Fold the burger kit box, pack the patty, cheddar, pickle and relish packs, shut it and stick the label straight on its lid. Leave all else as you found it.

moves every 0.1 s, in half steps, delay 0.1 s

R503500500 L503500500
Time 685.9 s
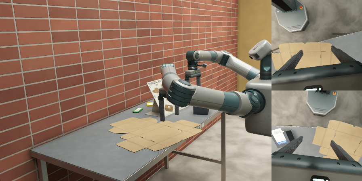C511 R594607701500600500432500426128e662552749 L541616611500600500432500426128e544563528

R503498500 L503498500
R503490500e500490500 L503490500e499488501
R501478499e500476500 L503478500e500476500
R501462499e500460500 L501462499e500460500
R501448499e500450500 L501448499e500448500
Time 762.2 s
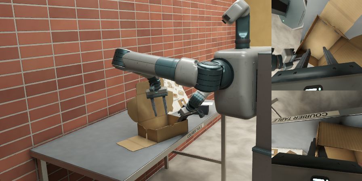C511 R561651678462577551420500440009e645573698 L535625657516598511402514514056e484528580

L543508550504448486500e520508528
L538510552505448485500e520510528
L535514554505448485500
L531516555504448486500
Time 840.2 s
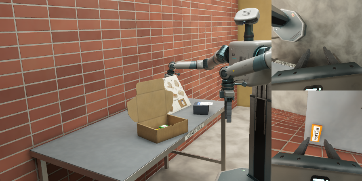C511 R568640911473595516448499415065e666575873 L622625609500600500483500402060e678530552

hold
R503500500
hold
hold
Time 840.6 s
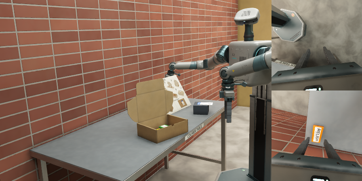C511 R569641911474595516448500415065e667576873 L622625609500600500483500402060e678530552

hold
R501500499
R502500496
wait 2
R501500499
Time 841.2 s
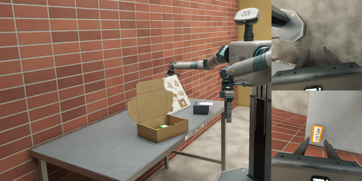C511 R569641911474595516448500415065e667576873 L622625609500600500483500402060e678530552

hold
hold
R501500499500500500522
hold
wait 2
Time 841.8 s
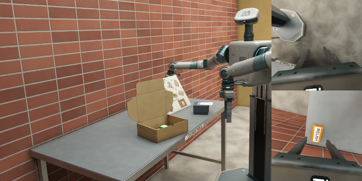C511 R569641911474595516448500415087e667575873 L622625609500600500483500402060e678530552

R501510501
R500530503
R498548504500502500500
R498560504
R500564506e492518494
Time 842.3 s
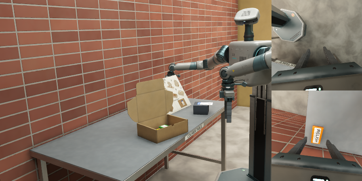C511 R568646911474595516447500415087e665576873 L622625609500600500483500402060e678530552

R498564504
R498554504
R500536503
hold
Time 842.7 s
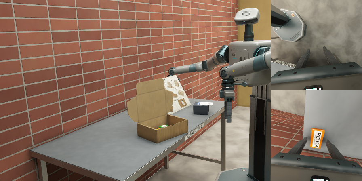C511 R568655912474595517447500415087e664578872 L622625609500600500483500402060e679531552

hold
hold
hold
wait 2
R501500499501502501460
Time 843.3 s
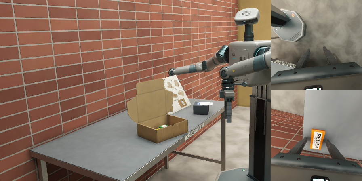C511 R568656912474595517447500415087e664579872 L622625609500600500483500402060e679531552

R501500499500502500460
R501500499500500500460
hold
hold
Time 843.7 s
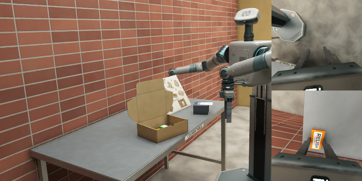C511 R568656912474595517447500415054e664579872 L622625609500600500483500402060e679531552

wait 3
R501486501
R501458501
R496424496
R488394484e501474507
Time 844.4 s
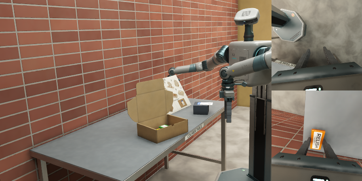C511 R568653912474595517447500415054e664578872 L622625609500600500483500402060e679531552

R472382466
R455384444500502500500
R443392425
R438398410
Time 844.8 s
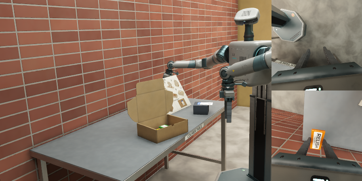C511 R563635907474595517447500415054e663573873 L622625609500600500483500402060e678530552

R440402401e452462503
R444404394
R450404391499502501500
R455406387
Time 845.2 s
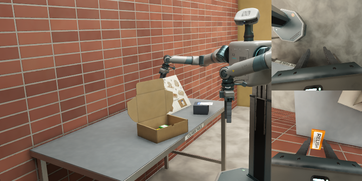C511 R553620892474595517446501416054e656567874 L622625609500600500483500402060e678531552

R462408383
R469410380500502500500
R475412377
R481414374500502500500
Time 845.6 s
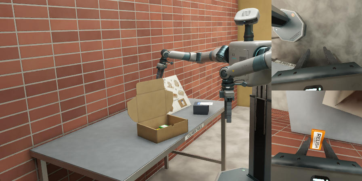C511 R547604872474595518445501417054e647557874 L622625609500600500483500402060e678531552

R485418370499502499500
R491420368497504500500
R497424365
R503428366499504499500
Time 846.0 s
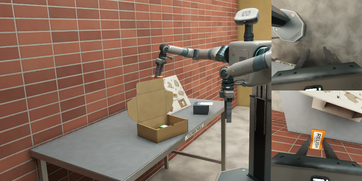C511 R545593855474595518444500417054e640551873 L622625609500600500483500402060e678531552

R508432363
R511436360499504499500e436428471
R516440359500504500500e436422468
R520444358499504501500e437416463
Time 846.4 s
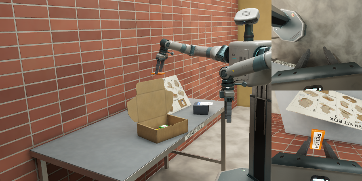C511 R545583833475595519442501419054e630541869 L622625609500600500483500402060e678530552

R526448358500504500500
R529452356499506499500
R531456356499506499500
R533462354499506499500e430410434
